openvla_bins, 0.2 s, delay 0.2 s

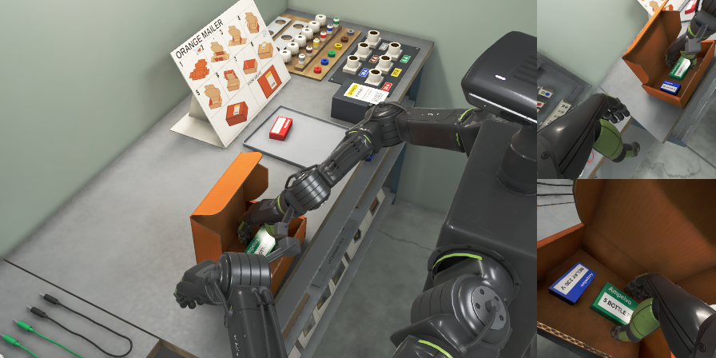R -16 148 1249, 0 75 66, -90 -28 32, 68, tips 15 5 125, 21 89 126, 4 88 125, -13 89 122, -28 91 109. L -87 218 924, 1 75 66, 63 51 -59, 52, tips 15 -14 124, 21 -80 125, 4 -81 125, -13 -81 122, -27 -83 109. Base. Camera 1797, 0 -74 -67

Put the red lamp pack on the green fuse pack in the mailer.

131 108 110 128 128 128 181 128 128 128 128 128 128 128 128 128 128 128 128 128 128 128 128 128 128 128 128 128 138 128 128 128 128 128 128 128 128 128 128 128 128 128 128 128 128 128 128
